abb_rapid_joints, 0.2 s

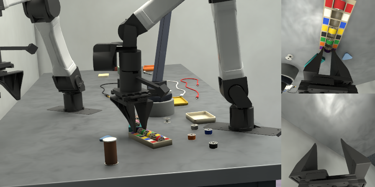R joints 12 24 75 81 90 11, 388 -220 921, 0 0 -100, -2 100 0, 75. L joints 55 6 120 52 86 -61, 235 94 826, -3 -8 -100, 90 -44 0, 26. Camera 1172 770 1137, -80 -57 -19, -57 82 -6
T_ROB_R: MoveAbsJ [12.2,24.3,75.0,80.6,89.8,11.0], vmax, fine, tool0;
T_ROB_R: g_MoveTo 75.0;
T_ROB_L: MoveAbsJ [55.1,5.5,120.1,51.8,85.7,-60.8], vmax, fine, tool0;
T_ROB_L: g_MoveTo 26.2;

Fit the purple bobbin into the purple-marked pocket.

T_ROB_L: MoveAbsJ [55.1,5.5,120.1,51.7,85.8,-60.8], vmax, fine, tool0;
T_ROB_L: g_MoveTo 34.6;
